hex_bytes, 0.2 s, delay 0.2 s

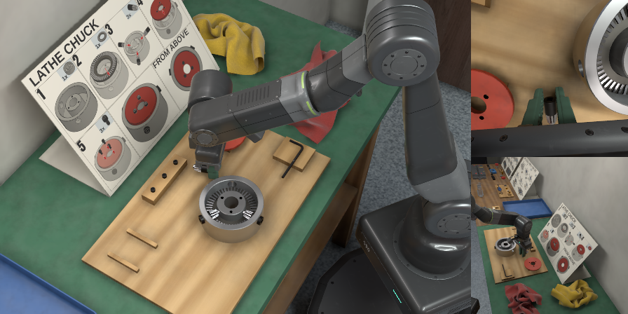R -51 1120 807, 0 100 0, -18 0 -98, 17. Camera 1147, -1 80 60, 100 1 0

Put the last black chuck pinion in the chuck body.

8677DE7BE81480137BFFF
